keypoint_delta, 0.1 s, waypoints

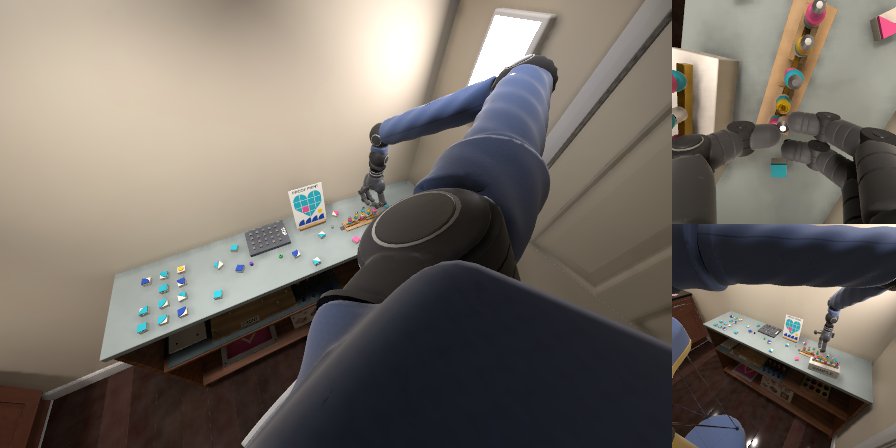R 174 784 828, 0 100 -1, -66 1 76, 3, tips 0 -15 159, 15 12 161, -15 8 159. Base. Head -58 48. Camera 879, 0 75 66, 100 0 0

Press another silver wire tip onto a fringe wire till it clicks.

R495505495499500505504500497t500503499i500495497m500501500 B500500501
